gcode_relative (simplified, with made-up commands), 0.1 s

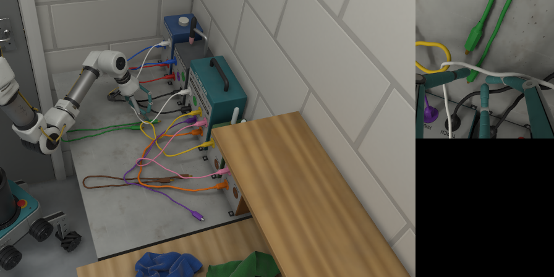R 550 -351 41, 30 -30 -91, 70 71 0, 23, tips 0 -35 199, 7 4 200, -8 5 199. Base. Camera -438 -1157 1372, 59 30 -75, 58 -81 13

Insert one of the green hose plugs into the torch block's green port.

G91 G1 X3.7 Y-4.8 Z-0.8 A-0.1 B-0.1 C0.2 S22.0
